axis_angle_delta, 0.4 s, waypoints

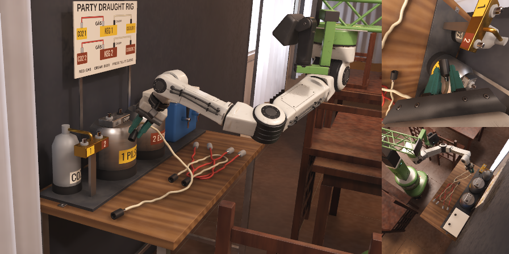R 959 154 220, 56 -9 -82, 81 29 52, 23. Camera 590 1581 696, 12 -95 -29, -99 -14 6

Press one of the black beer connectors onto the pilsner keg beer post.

position: 2.2 -6.0 3.1; rotation: -0.71 -0.19 0.68 25.1; gripper: 0.0
